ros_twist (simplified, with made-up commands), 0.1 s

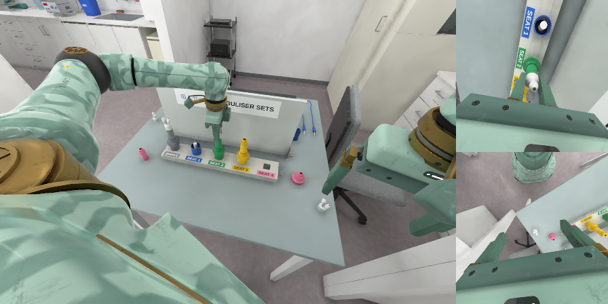R 343 -49 330, 0 0 -100, -12 99 0, 110. L 459 370 153, 1 1 -100, 90 45 1, 25. Base. Head 39 48. Camera 118 49 577, 52 42 -74, 63 -78 0

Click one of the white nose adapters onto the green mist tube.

right_twist: {linear: {x: 0.000, y: 0.000, z: 0.000}, angular: {x: 0.00, y: 0.00, z: 0.00}}
right_gripper: {position: 0.110}
left_twist: {linear: {x: 0.001, y: 0.002, z: 0.040}, angular: {x: 0.00, y: 0.00, z: 0.00}}
left_gripper: {position: 0.016}
cmd_vel: {linear: {x: 0.000, y: 0.000}, angular: {z: 0.00}}
head: {pan: 0.00, tilt: 0.00}
